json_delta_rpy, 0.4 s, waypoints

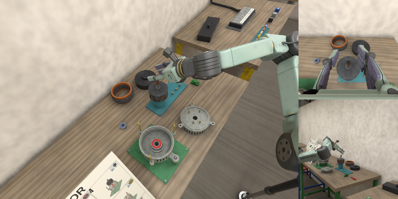R 750 127 221, 79 19 -58, 24 -97 0, 50. Base. Camera 346 416 700, 53 -31 -79, -61 -79 -10

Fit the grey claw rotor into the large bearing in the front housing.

{"arm": {"position": {"x": -1.6, "y": -1.6, "z": -50.3}, "rotation": {"roll": 0.2, "pitch": 0.3, "yaw": -0.3}}}
